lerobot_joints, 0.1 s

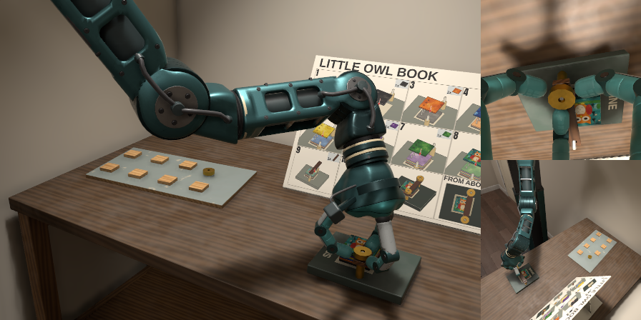R joints 23 26 67 -40 -91 -89, 471 -241 900, 5 -2 -100, 41 91 0, 32, tips 0 -25 136, 21 12 136, -21 12 136. Torso joints 811. Base. Camera -104 -585 1330, 63 68 -39, 74 -67 2
{"j1.pos": 22.8, "j2.pos": 26.1, "j3.pos": 66.5, "j4.pos": -39.9, "j5.pos": -90.9, "j6.pos": -88.5, "grip.pos": 22, "thumb_x.pos": 0.0, "thumb_y.pos": -24.7, "thumb_z.pos": 136.0, "index_x.pos": 21.0, "index_y.pos": 12.1, "index_z.pos": 136.2, "middle_x.pos": -20.6, "middle_y.pos": 11.9, "middle_z.pos": 135.9, "t1.pos": 811.1, "forward.pos": 0.0, "left.pos": 0.0, "turn_left.pos": 0.0}

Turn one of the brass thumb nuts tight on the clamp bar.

{"j1.pos": 23.6, "j2.pos": 19.4, "j3.pos": 76.7, "j4.pos": -36.4, "j5.pos": -75.8, "j6.pos": -113.0, "grip.pos": 22, "thumb_x.pos": 0.0, "thumb_y.pos": -24.8, "thumb_z.pos": 136.0, "index_x.pos": 21.4, "index_y.pos": 11.8, "index_z.pos": 136.1, "middle_x.pos": -20.6, "middle_y.pos": 12.2, "middle_z.pos": 135.8, "t1.pos": 811.1, "forward.pos": 0.0, "left.pos": 0.0, "turn_left.pos": 0.0}
